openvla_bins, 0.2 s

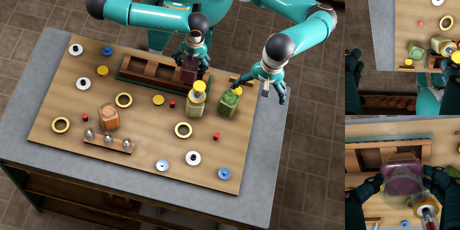R 61 -169 1571, -5 43 90, 97 25 -6, 56, tips 0 -37 145, 12 36 147, -12 36 147. L 257 -69 1365, -6 44 90, -97 -25 6, 126, tips 0 75 145, 12 -74 147, -12 -74 147. Base. Camera 1479, 6 -44 -90

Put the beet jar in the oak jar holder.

140 126 129 127 130 131 83 128 128 128 128 128 128 128 128 128 128 128 128 128 128 128 255 128 128 128 128 128 128 128 128 128 128 128 128
